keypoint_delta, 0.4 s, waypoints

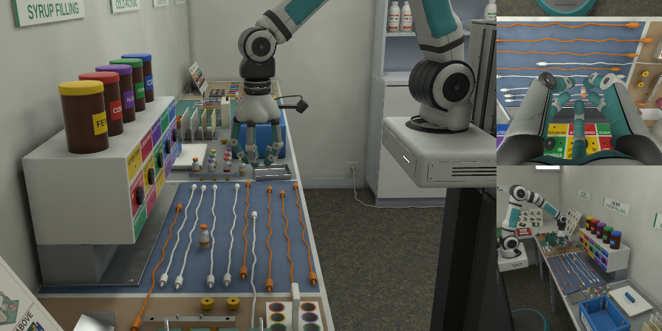R 17 356 1082, 0 100 0, -82 0 -57, 32, tips 0 -24 147, 23 -8 147, 14 19 147, -14 20 147, -23 -8 147. Base. Camera 1375, -1 33 94, 100 2 0

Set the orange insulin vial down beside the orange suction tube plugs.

R389603486506501507490500496t500495500i505499500m503504500r497504500l495499500 B500500500
